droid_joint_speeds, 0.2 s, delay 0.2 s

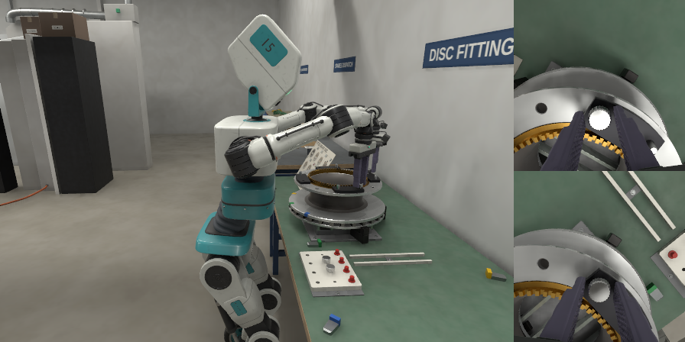R joints 112 -12 -109 57 -59 83 105, 475 105 249, -1 0 -100, -66 -75 0, 39. L joints 107 42 -104 70 102 -92 -105, 561 323 249, 0 0 -100, 75 -66 0, 39. Torso joints 343. Base. Camera 182 -1173 665, -9 96 -28, 100 9 -1

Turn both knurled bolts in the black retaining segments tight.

[-0.12, 0.06, 0.22, 0.05, -0.26, 0.09, -2.17, 0.70, 0.04, -0.01, -0.07, -0.01, 0.04, 0.03, 2.23, 0.70, -0.001, 0.000, 0.000, 0.00]
